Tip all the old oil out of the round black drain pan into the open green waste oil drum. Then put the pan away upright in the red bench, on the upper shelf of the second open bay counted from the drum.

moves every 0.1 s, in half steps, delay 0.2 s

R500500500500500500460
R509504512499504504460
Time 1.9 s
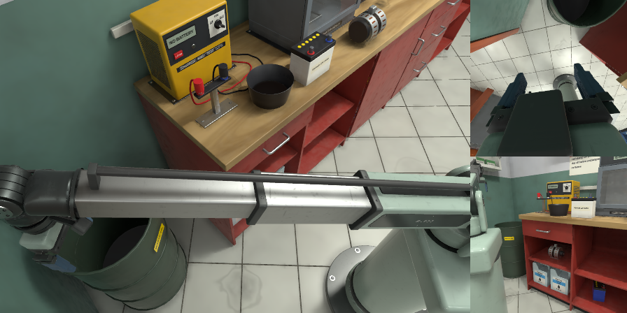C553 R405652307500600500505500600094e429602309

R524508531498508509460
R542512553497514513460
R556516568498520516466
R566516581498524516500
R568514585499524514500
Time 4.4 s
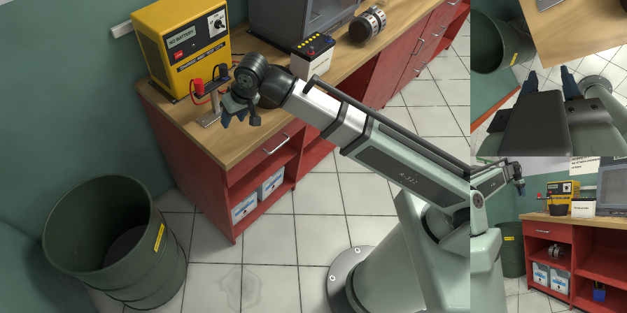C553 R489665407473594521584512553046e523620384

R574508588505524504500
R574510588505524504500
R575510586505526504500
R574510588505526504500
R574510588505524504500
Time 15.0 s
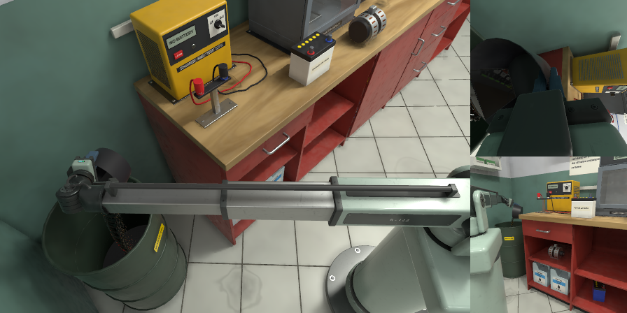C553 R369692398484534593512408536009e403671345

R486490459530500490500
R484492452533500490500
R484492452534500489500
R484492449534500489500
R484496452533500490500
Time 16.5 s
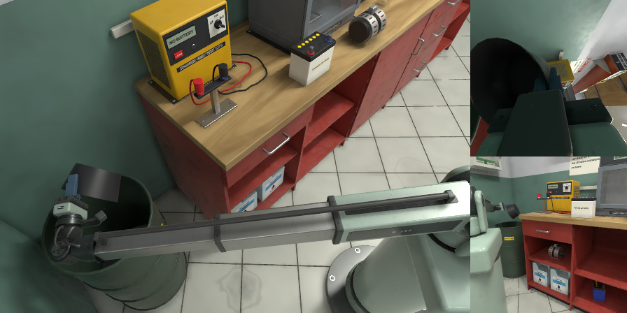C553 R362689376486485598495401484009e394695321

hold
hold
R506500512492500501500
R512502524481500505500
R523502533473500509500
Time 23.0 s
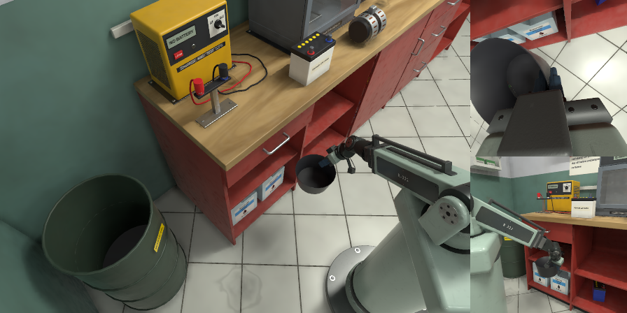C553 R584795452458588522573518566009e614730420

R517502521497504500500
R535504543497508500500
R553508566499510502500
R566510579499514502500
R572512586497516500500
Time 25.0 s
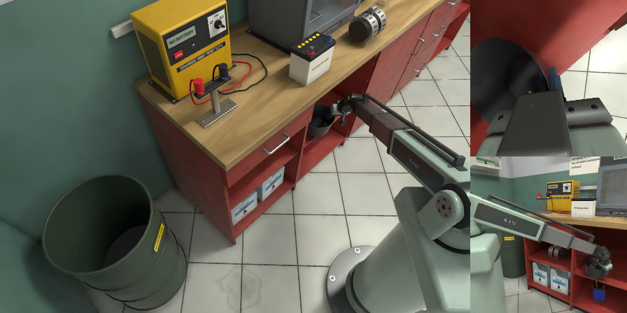C553 R609805539474588539596524511009e627743491

R487510556502512501500
R490510543502510501500
R492512529500506500500
R494512521500504500500
R497512513
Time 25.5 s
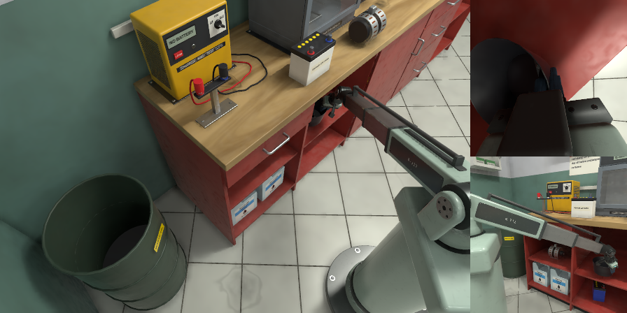C553 R604807555479588542597524499009e620746508

R498510509500502500500
R499510504
R499508502
R500504500
hold
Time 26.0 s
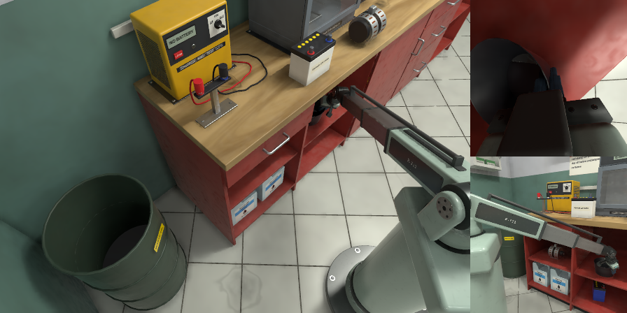C553 R604810558480588543597523497009e618749511

hold
hold
hold
R502502501
hold
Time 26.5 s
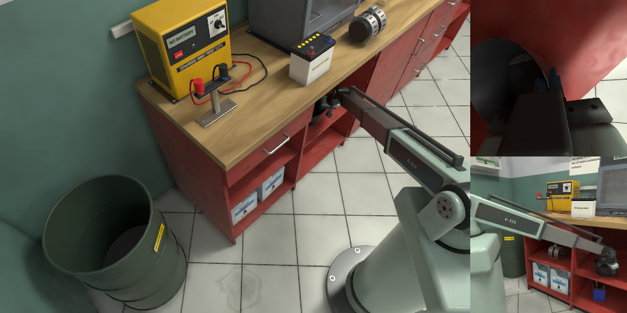C553 R604810558480588542597524497009e618750511

hold
hold
R500502500500500500531
hold
hold
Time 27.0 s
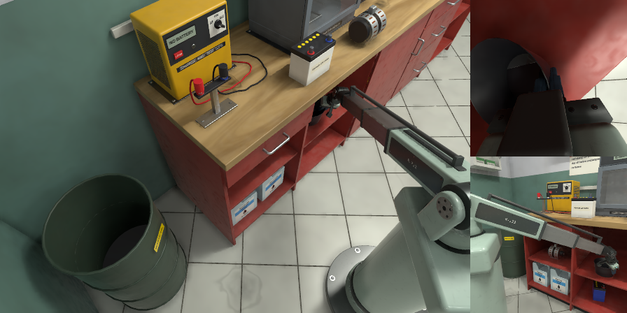C553 R604810558480588542597524497009e618750511

hold
hold
hold
hold
hold
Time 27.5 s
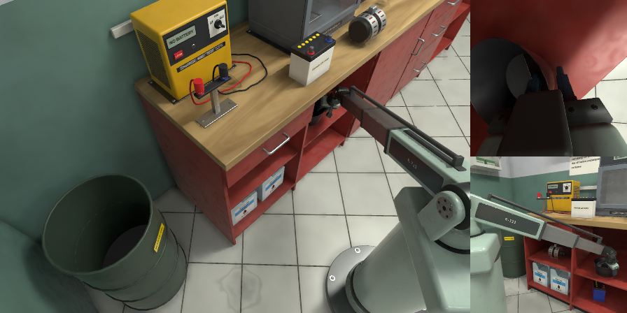C553 R604811558480588542597524497036e618750511

R501492498506502499500
R504480498513504500500
R508462493521504499500
R511444489528506499500
R518434476531508499500
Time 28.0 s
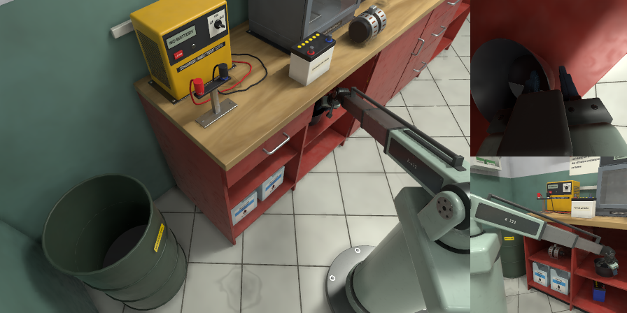C553 R605808558481585548597524497040e618749509

R526428460531508499500
R535442439524506498540
R541466421516504499540
R544486407507502501540
R545496403502500501540
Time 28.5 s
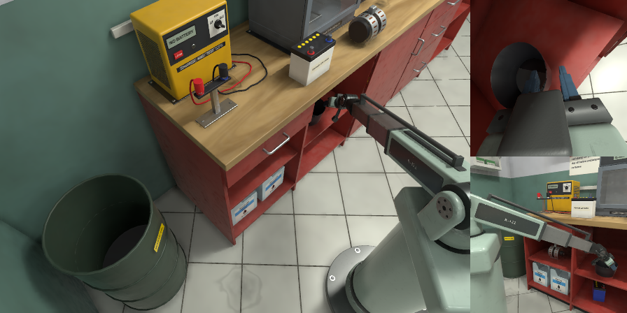C553 R611792547485571568597523497040e622741488

R546498404500500500540
R542500413500500500540
R536500424500500500533
R528500441
R515502464
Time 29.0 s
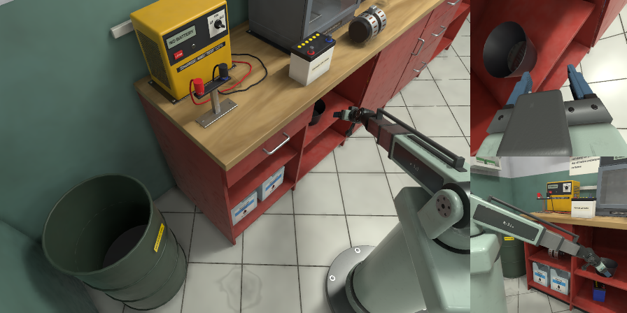C553 R623791523485570570597524497075e632739463

R507502485
hold
hold
hold
hold
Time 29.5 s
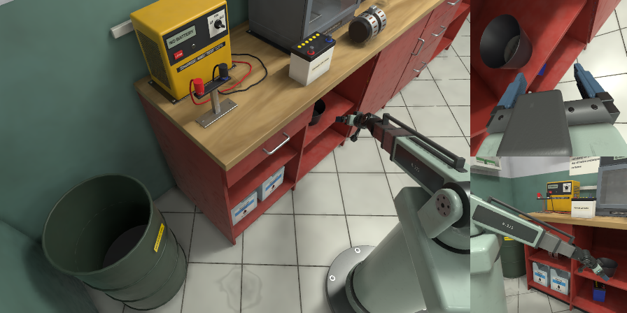C553 R626791516485570570597524497094e635738454

hold
hold
hold
hold
hold
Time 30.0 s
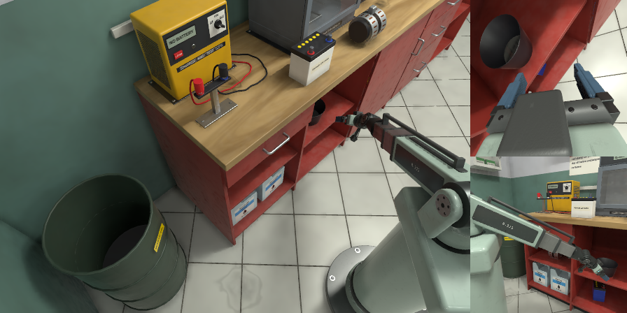C553 R626791516485570570597524497094e635738454

hold
hold
hold
hold
hold
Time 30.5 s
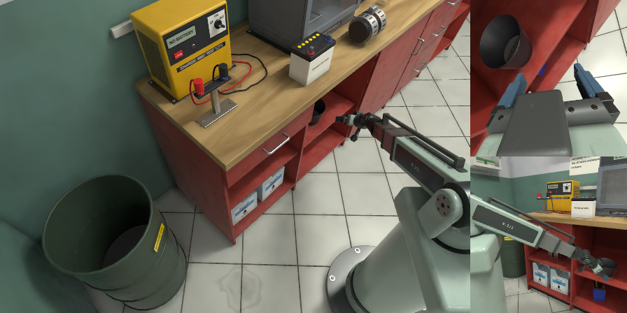C553 R626791516485570570597524497094e635738454

hold
hold
hold
hold
hold
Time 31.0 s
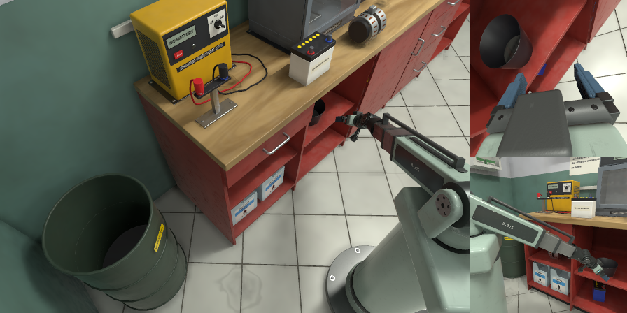C553 R626791516485570570597524497094e635738454

done
